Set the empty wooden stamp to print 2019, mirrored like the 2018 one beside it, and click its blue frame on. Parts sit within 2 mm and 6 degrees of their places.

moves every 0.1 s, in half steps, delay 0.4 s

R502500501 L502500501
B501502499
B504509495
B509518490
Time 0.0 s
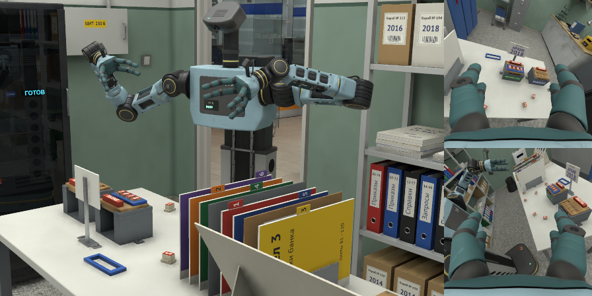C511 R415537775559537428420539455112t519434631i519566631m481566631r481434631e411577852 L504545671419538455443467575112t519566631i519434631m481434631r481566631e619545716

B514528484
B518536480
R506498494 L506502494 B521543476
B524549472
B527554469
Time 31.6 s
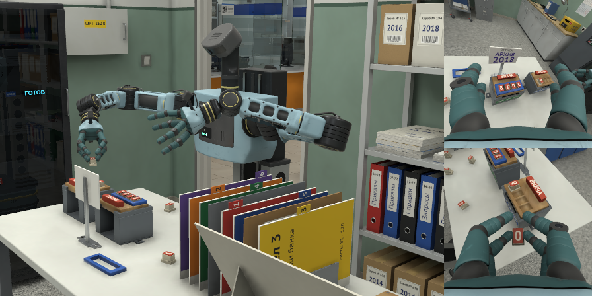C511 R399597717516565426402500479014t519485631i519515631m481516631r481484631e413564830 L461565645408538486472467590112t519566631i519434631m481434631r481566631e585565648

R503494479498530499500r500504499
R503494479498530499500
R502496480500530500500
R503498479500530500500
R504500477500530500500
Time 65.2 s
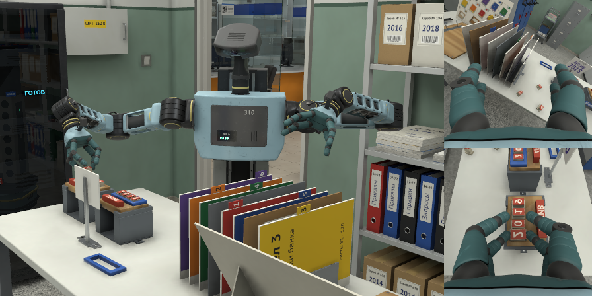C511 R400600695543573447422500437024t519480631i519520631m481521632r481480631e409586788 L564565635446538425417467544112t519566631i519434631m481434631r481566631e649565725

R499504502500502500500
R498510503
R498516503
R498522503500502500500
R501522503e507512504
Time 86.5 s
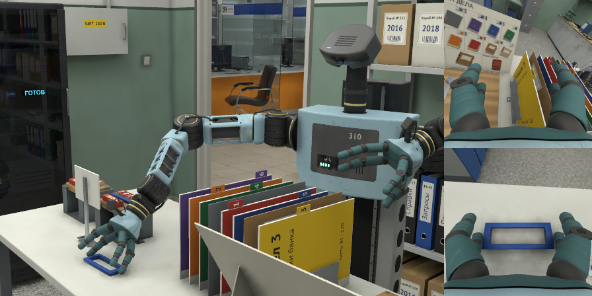C511 R430633585445565448431500573112t519429628i519571628m481571628r481430628e481570682 L576565528415538463450467580112t519566631i519434631m481434631r481566631e695565563

R501480503
R501460503t500496499r500501501
R502444501
R502434501
R502434501
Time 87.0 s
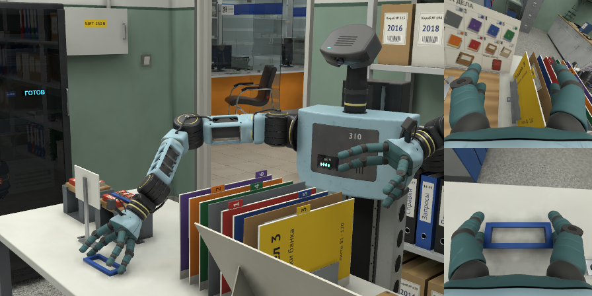C511 R430633585445565448431500573109t519436631i519561633m481570629r481430629e481570682 L576565528415538463450467580112t519566631i519434631m481434631r481566631e695565563

R500448500
R502466501
R500480500
hold
R501496503
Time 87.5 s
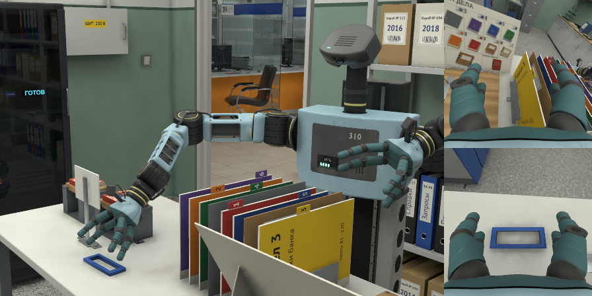C511 R430623585445565448432500573112t519432630i519568630m481568630r481431630e481567685 L576565528415538463450467580112t519566631i519434631m481434631r481566631e695565563

hold
hold
hold
hold
R502500501t500494497i500506497m500506497r500495497
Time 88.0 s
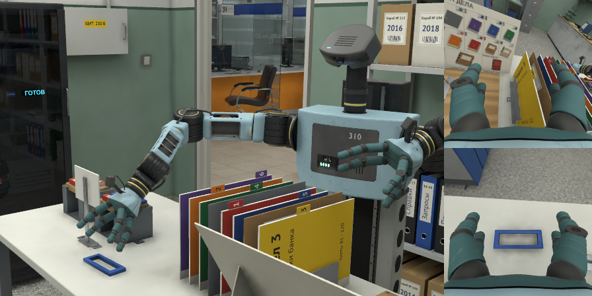C511 R430618585445565448431500573112t519432630i519568630m481568630r481431630e481566685 L576565528415538463450467580112t519566631i519434631m481434631r481566631e695565563

R500502500t500488492i500512492m500512492r500488492
R500508500
R502514501
R502524501498502499500
R502532501r500499499
R501540503
R501548503e497506485
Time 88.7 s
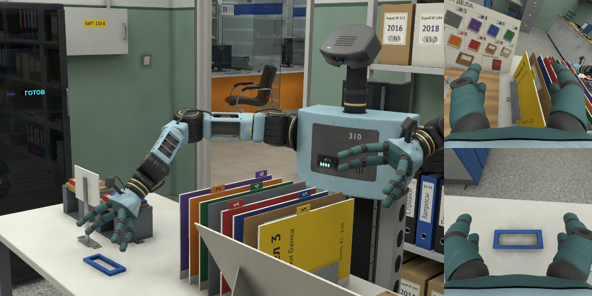C511 R430619585445565448431499573112t519421623i519578624m481578624r481422624e481566685 L576565528415538463450467580112t519566631i519434631m481434631r481566631e695565563

R501548503e500510484
R502546501
R502538501
R502528501
hold
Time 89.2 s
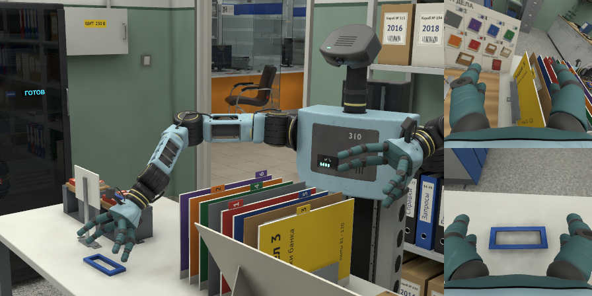C511 R429627585445565448432500573112t519420622i519580622m481580622r481420622e481568684 L576565528415538463450467580112t519566631i519434631m481434631r481566631e695565563

R502506501
hold
hold
hold
Rt500505504i500494504m500494504r500506504
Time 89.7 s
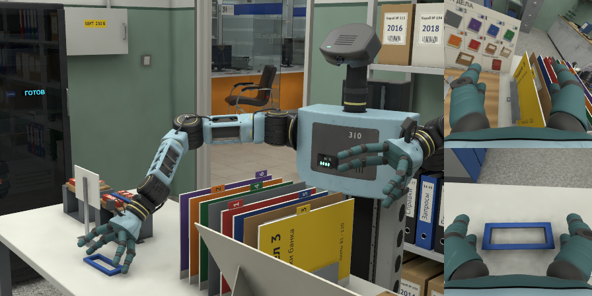C511 R429633585444565448432500573112t519420622i519580622m481580622r481420622e481570682 L576565528415538463450467580112t519566631i519434631m481434631r481566631e695564563

Rt500511508i500488508m500488508r500512508
Rt500512508
Rt500506503
Rt500506502i500492503m500492503r500508503
Rt500510503i500485504m500483505r500517505
Rt500517505i500475506m500473507r500527507
Rt500500501i500501500m500496502r500504502
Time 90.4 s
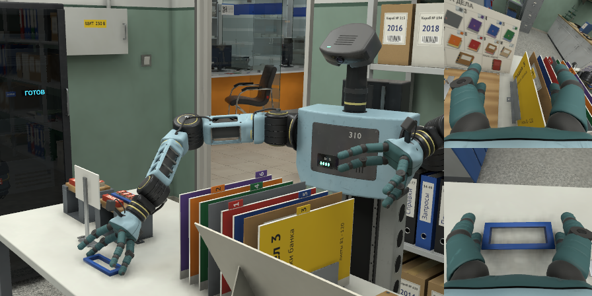C511 R429634585444565448432500573112t519428628i519572628m481572628r481428628e481570682 L576565528415538463450467580112t519566631i519434631m481434631r481566631e695564563

Rm500496503r500504502
Rm500495503r500504503
Rm500493504r500506503
Rm500491504r500507503
Rm500491504r500508504
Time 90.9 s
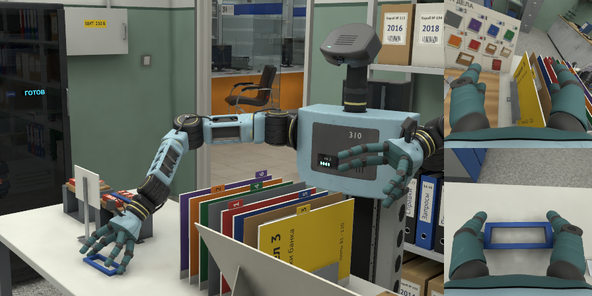C511 R430633585444565448432500573094t519443633i519553634m481569629r481431629e481570682 L576565528415538463450467580112t519566631i519434631m481434631r481566631e695564563

Rm500490504r500509504
Rm500489504
R500496500m500488504r500510503
R500488500m500487504r500511503
R502472501500500500500m500487504r500512503
R502450501m500487504r500513504
R501436503
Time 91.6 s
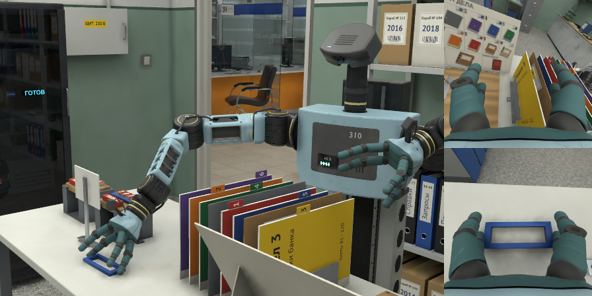C511 R430633585444565448432500573112t519435631i519565631m481570630r481430630e481570682 L576565528415538463450467580112t519566631i519434631m481434631r481566631e695564563

R501432503m500486505r500514505
R501442503r500515505
R502456501m500485505r500516506
R500472500
Rm500484505r500517506
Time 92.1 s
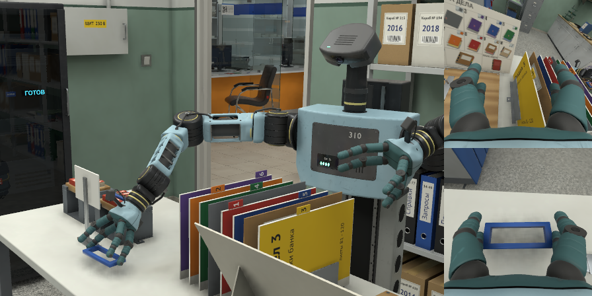C511 R430626585445565448432500573112t519435631i519565631m481568630r481430629e481568683 L576565528415538463450467580112t519566631i519434631m481434631r481566631e695564563

Rr500518506
Rm500483505
Rr500519506
Rm500482506
R503494502m500481506r500520506
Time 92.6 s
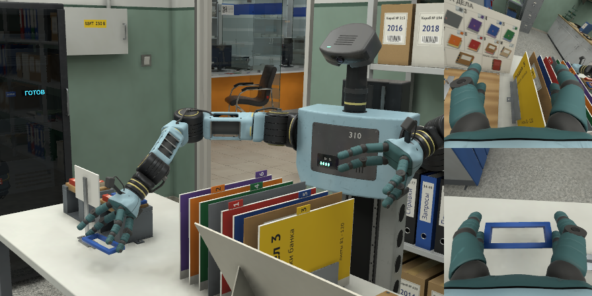C511 R429619585445565449432500573112t519435631i519565631m481569630r481431630e481566685 L576565528415538463450467580112t519566631i519434631m481434631r481566631e695564563

R503478502r500521506
R502452501m500480506
R502412501r500522506
R503374499m500479506e503464506
R506348501m500478506r500523506e503456502
R506338506500502500500e506452501
R503338523m500477506r500523506
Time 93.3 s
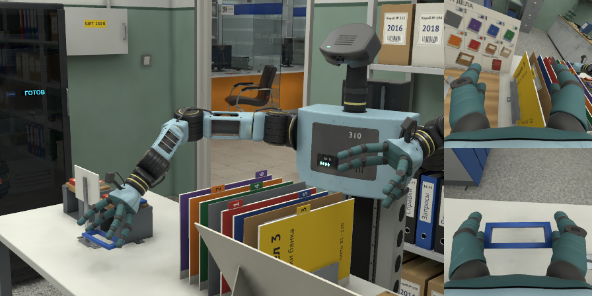C511 R430614585445565449432500573112t519435631i519565631m481569630r481431630e481565686 L576565528415538463450467580112t519566631i519434631m481434631r481566631e695564563

R499342541r500524506
R490362576500502500500m500476506
R482388605r500525506
R473426633500504500500m500475506
R467458647r500526506
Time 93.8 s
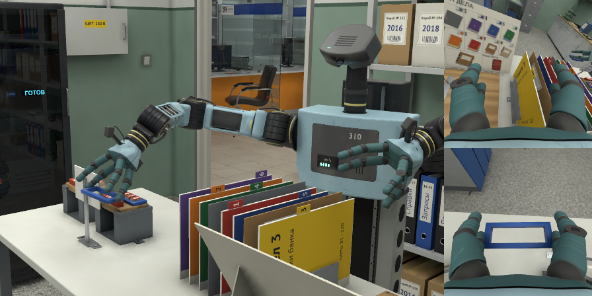C511 R430584586444565449433500574112t519435631i519565631m481569630r481432630e482557687 L576565528415538463450467580112t519566631i519434631m481434631r481566631e695565563

R460486655500504500500m500474506
R459506657r500526506
R456520657502504501500m500473506r500527506
R459530657m500472506
R458536654r500528506
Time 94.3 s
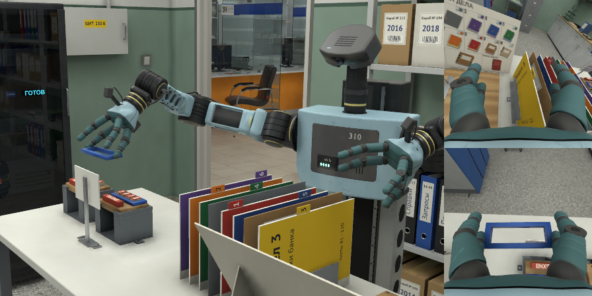C511 R426565609443565449434501575112t519434631i519565631m481568630r481432630e485557700 L576565528415538463450467580112t519566631i519434631m481434631r481566631e695565563

R457542651501504498500m500472506
R457548649m500471506e546544555
R459554645r500529506e543544546
R459560641500502500500m500470507e539546537
R459566636r500530507e536540530
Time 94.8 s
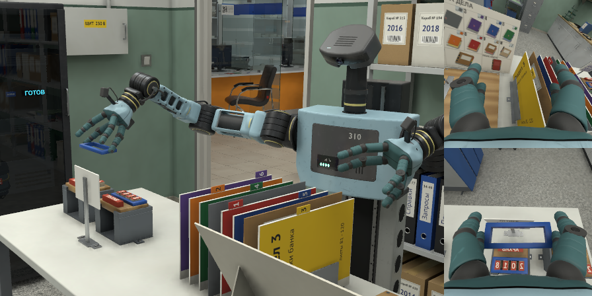C511 R417570641443565450435500576112t519434631i519565631m481568630r481432630e493567719 L576565528415538463450467580112t519566631i519434631m481434631r481566631e695565562

R461572630502502501500m500470507
R464580620502504501500m500469507r500531507
R470580598
R480576574m500468507r500532507
R489560547
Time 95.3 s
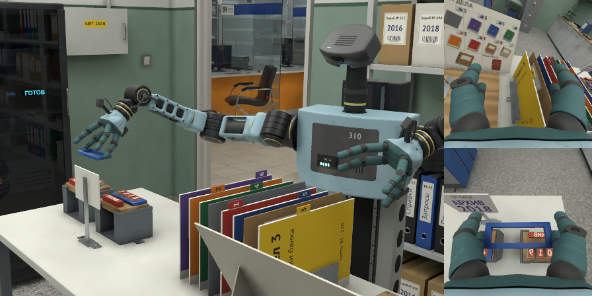C511 R408582670442565451436501577112t519434631i519565631m481568630r481432630e502576728 L576565528415538463450467580112t519566631i519434631m481434631r481566631e695565562

R495546527r500533507
R498526511m500467507
R502516504r500534507
R502506501m500466507
R502504501
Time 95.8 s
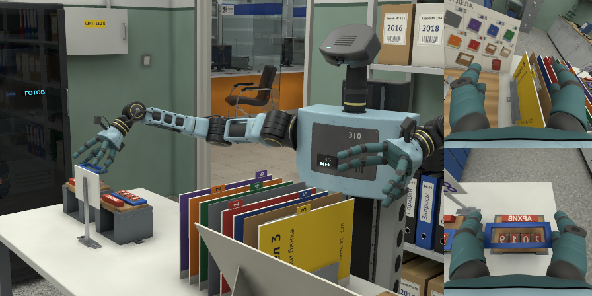C511 R403598687441565452437500577112t519434631i519565631m481568630r481432630e507580732 L576565528415538463450467580112t519566631i519434631m481434631r481566631e695565562

Rm500465507r500535507
hold
hold
R506502501m500464506r500536506
R509508501
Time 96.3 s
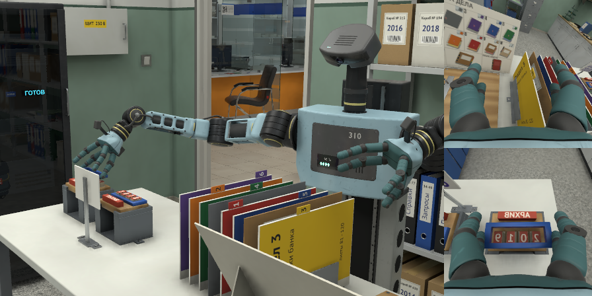C511 R402601688441565452437500578112t519434631i519565631m481568630r481432630e507580732 L576565528415538463450467580112t519566631i519434631m481434631r481566631e695565562

R509514501m500463506r500537506
R508516502e508514502
R506516501498502499500
R503516502m500462506r500538506
R502514501
R502512501500500500500
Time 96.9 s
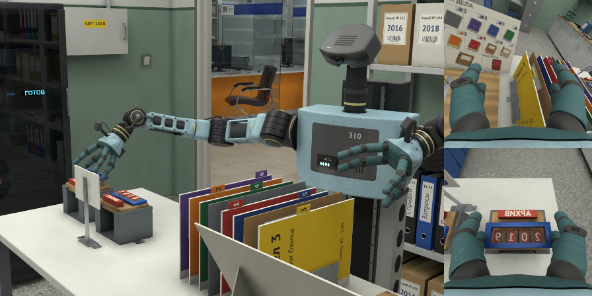C511 R403602688441565452437500578112t519434631i519565631m481568630r481432630e508581732 L576565528415538463450467580112t519566631i519434631m481434631r481566631e695565562

R503510499m500461506r500539506
R504508500
Rm500460506
R503502502r500540506
hold
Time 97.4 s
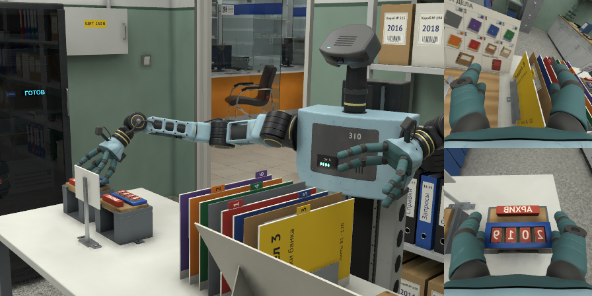C511 R403606688441565452438501578112t519434631i519565631m481568630r481432630e509583733 L576565528415538463450467580112t519566631i519434631m481434631r481566631e695565562

Rm500459506
hold
Rr500541506
Rt500488492i500513493m500473504r500526503
Rt500484490i500516490m500480502r500518501
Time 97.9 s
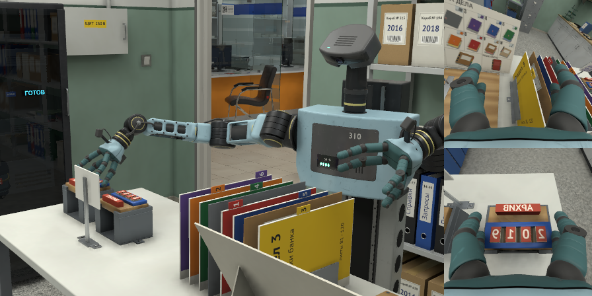C511 R403608688441565452437501578112t519434631i519565631m481568630r481432630e509583733 L576565528415538463450467580112t519566631i519434631m481434631r481566631e695565562

Ri500514491m500483501r500515501
Rm500486501r500512501
Rm500489502r500510502
Rm500492501r500507501
Rm500495502r500505502
Rm500497501r500503501
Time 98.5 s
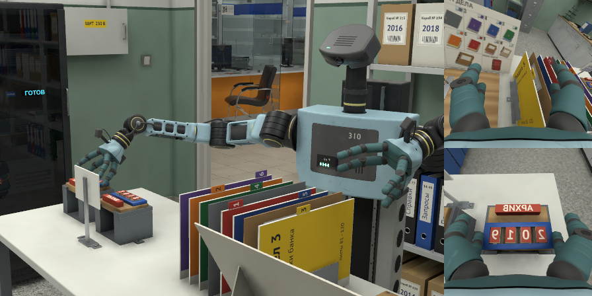C511 R403608688441565452437501578112t519420622i519579623m481568628r481432628e509583733 L575565528415538463450467580112t519566631i519434631m481434631r481566631e695565562

Rm500500501r500500501
Rm500502500r500498500
Rm500505499r500496499
Rm500508497r500493497
Rm500510495r500491496
